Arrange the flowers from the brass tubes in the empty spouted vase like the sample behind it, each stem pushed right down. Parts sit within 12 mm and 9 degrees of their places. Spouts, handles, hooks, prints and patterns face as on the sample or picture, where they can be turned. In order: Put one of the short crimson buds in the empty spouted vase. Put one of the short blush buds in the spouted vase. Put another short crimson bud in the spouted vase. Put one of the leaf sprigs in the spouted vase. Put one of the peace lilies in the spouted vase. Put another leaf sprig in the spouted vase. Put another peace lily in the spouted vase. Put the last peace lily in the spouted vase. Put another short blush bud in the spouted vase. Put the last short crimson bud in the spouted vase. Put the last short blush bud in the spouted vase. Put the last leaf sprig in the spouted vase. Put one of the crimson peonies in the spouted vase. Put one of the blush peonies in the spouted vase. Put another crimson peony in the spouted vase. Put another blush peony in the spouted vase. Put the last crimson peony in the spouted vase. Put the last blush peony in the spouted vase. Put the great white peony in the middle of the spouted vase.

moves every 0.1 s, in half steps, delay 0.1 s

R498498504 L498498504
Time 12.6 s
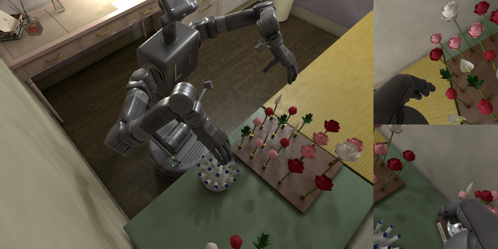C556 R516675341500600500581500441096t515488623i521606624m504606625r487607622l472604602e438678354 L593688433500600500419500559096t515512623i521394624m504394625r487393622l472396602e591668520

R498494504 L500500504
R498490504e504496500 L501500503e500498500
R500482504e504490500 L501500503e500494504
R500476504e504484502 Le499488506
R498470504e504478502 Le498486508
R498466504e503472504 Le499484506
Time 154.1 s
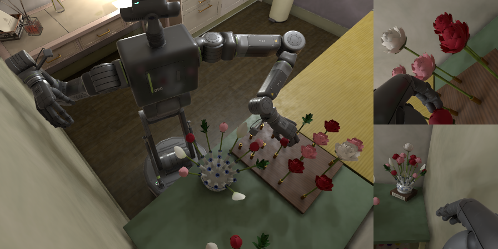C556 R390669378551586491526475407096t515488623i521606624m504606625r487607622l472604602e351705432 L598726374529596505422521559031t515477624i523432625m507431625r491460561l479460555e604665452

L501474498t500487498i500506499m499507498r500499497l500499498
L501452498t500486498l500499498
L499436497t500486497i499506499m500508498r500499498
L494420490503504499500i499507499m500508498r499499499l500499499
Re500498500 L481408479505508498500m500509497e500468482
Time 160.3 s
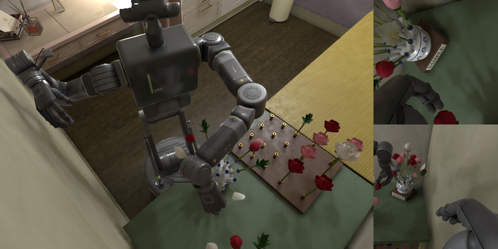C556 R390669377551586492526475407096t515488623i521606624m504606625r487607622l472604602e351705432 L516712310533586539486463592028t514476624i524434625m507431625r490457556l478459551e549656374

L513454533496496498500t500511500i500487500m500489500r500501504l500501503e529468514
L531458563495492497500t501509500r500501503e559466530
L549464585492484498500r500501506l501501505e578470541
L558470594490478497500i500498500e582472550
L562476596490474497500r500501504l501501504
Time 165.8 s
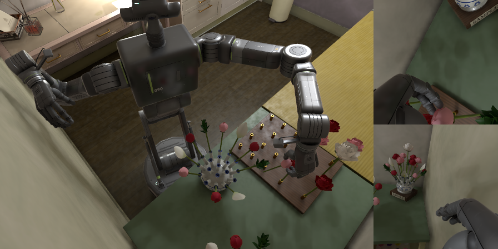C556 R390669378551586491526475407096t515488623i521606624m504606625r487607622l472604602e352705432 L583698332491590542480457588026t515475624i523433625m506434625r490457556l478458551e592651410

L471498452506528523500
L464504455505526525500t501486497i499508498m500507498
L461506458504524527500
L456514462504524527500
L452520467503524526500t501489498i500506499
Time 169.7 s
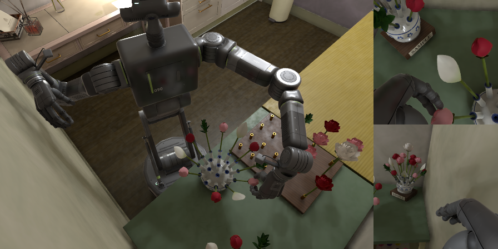C556 R390669377551586491526475407096t515488623i521606624m504606625r487607622l472604602e352705432 L556717325480585549523455587024t515474624i523434625m506436625r490457556l478458551e585665398

L503496499500500500500t501500500i500500501m500501500
L504484491t500501500i500499500m500499500e495486493
L510470485t500501500i500498500m500498500e490478488
L516458486t500502500m500498500
L524458496t500507500i500493500m500491500r500500503l501502502
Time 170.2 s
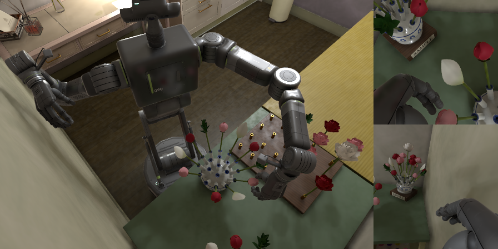C556 R390669377551586491526475407096t515488623i521606624m504606625r487607622l472604602e351705432 L558712323480585549523455587028t515476624i523432625m506434625r490457556l478458551e583662397

L539460520496502500500t500512500i500488500m500486500r500501504l501502503
L555464547490506502500t500516500i500484500m500483500r500502507l500502506
L568466570483512503500i500487500m500487500
L572472581479518503500r499499503l500501503
L570478580476522504500r500500502l501500502e553502600
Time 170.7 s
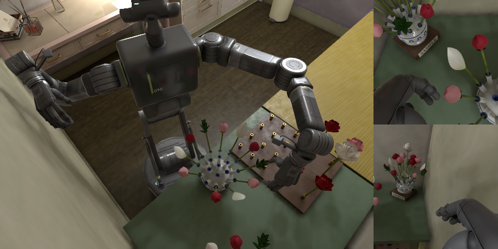C556 R390669377551586492526476407096t515488623i521606624m504606625r487607622l472604602e351705432 L570704332482589543528463589063t515492624i524414626m506414625r490459563l478461557e591660407

L566482578476526504500r500500502e542504599
L563486574476526504500l500500502e533506595
L562490573476526504500r500501501l500500501
L563494574479528503500r500501501
L564498577479530501500
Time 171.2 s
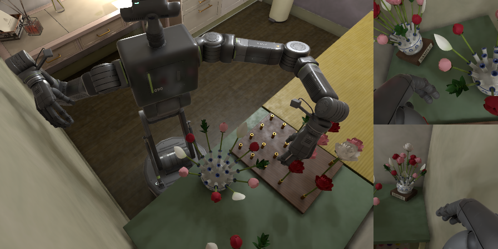C556 R390669378551586491526475407096t515488623i521606624m504606625r487607622l472604602e352705432 L588700354487596524551486585066t515494624i523413625m506413625r490460566l479461560e603662436

L566504578480530499500
L566506578480530499500
L564512577482532500500
L563516574485534499500
L565520575486534497500
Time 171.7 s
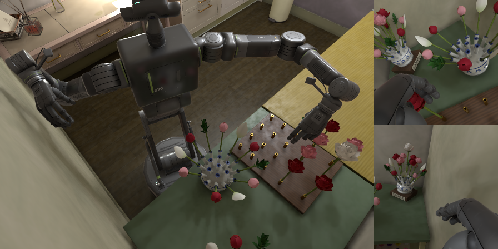C556 R390668378551586491526475407096t515488623i521606624m504606625r487607622l472604602e352705432 L605703373493599510572499569066t515494624i523413625m506413625r490460566l479461560e604664454

L565522575487534496500
L565524575487534494500
L565528575490534493500
L565532575494528495500
L562534569496520496500
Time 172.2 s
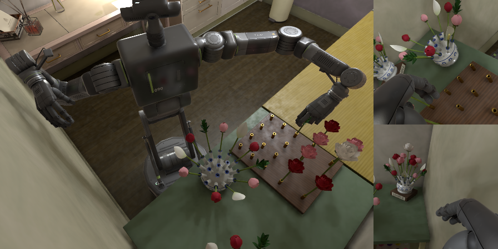C556 R390668378551586491526475407096t515488623i521606624m504606625r487607622l472604602e352705432 L621709391498600501588501548066t515494624i523413625m506413625r490460566l479461560e603665461

L550532556499512497500
L536526540501506498500
L519516521
hold
hold
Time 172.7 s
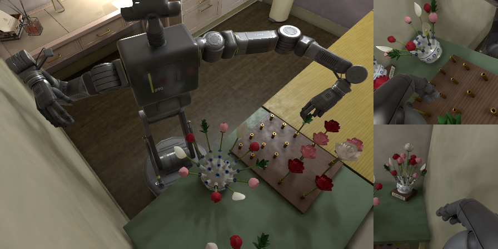C556 R390668378551586491526475407096t515488623i521606624m504606625r487607622l472604602e352705432 L631715402499600499591501541066t515494624i523413625m506413625r490460566l479461560e603666463

L497498496501500498500
hold
hold
L504518493t500494500i500505500m500505500
L505536489
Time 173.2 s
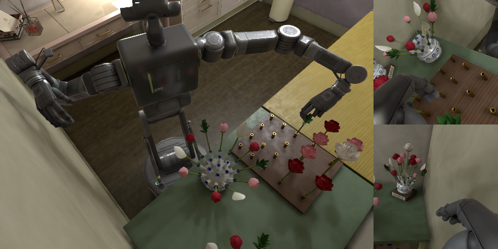C556 R390668378551586491526475407096t515488623i521606624m504606625r487607622l472604602e352705432 L631716402500600500591500541064t515493624i523414625m506414625r490460566l479461560e603666463

L504548488t500495500i500505500m500505500e501506489
L501544494t500496500i500505500m500505500e501504494
L500534496501502498500t500496500i500505500m500505500e499502497
L499526497t500496500i500505500m500505500
L499512497t500496500i500505500m500505500
